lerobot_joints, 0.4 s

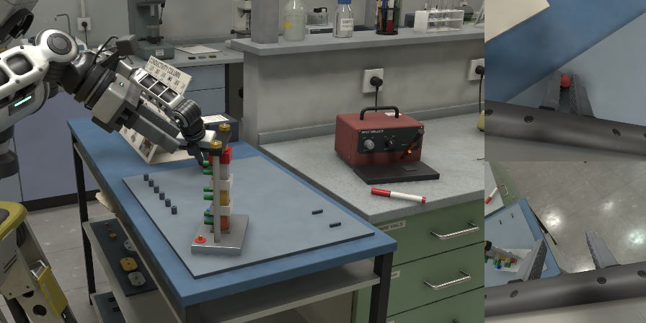R joints 122 72 -94 129 -104 70 52, 459 -242 343, 77 13 -62, 17 -99 0, 58. L joints 87 77 -111 104 -129 77 114, 406 505 29, 14 51 -85, 96 -26 1, 14. Torso joints 431. Base. Camera 627 -1059 607, -6 94 -34, 100 7 0
{"right_j1.pos": 122.2, "right_j2.pos": 72.4, "right_j3.pos": -93.5, "right_j4.pos": 129.3, "right_j5.pos": -104.4, "right_j6.pos": 70.4, "right_j7.pos": 51.8, "right_grip.pos": 52, "left_j1.pos": 86.8, "left_j2.pos": 77.0, "left_j3.pos": -111.2, "left_j4.pos": 104.1, "left_j5.pos": -129.1, "left_j6.pos": 76.8, "left_j7.pos": 113.7, "left_grip.pos": 13, "t1.pos": 431.1, "forward.pos": 0.0, "left.pos": 0.0, "turn_left.pos": 0.0}

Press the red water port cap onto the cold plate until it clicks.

{"right_j1.pos": 122.1, "right_j2.pos": 72.5, "right_j3.pos": -93.6, "right_j4.pos": 129.3, "right_j5.pos": -104.5, "right_j6.pos": 70.3, "right_j7.pos": 51.9, "right_grip.pos": 52, "left_j1.pos": 89.6, "left_j2.pos": 77.1, "left_j3.pos": -110.6, "left_j4.pos": 108.9, "left_j5.pos": -128.8, "left_j6.pos": 81.1, "left_j7.pos": 113.7, "left_grip.pos": 7, "t1.pos": 431.9, "forward.pos": 0.0, "left.pos": -0.1, "turn_left.pos": 0.0}
